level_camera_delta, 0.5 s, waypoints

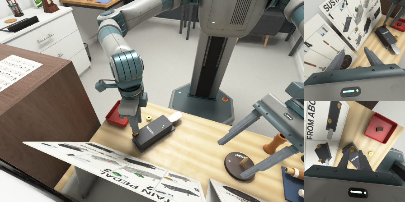R -72 496 344, 0 100 1, 15 0 99, 35. L 197 407 179, -61 76 -21, -33 -1 94, 80. Base. Camera 590, -2 73 68, 100 3 0

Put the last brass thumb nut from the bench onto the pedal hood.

R527499564500372499500 L500500500500499500500 B501500500
